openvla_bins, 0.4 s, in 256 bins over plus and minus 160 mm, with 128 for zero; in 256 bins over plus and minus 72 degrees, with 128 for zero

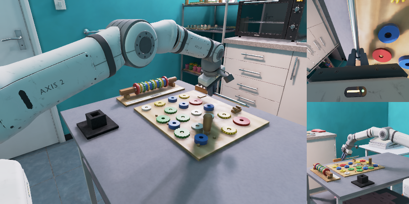R 257 -45 870, 23 61 75, -75 61 -26, 11. Base. Camera 389, -4 -91 -42

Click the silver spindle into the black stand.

67 109 111 109 130 118 0 128 128 128
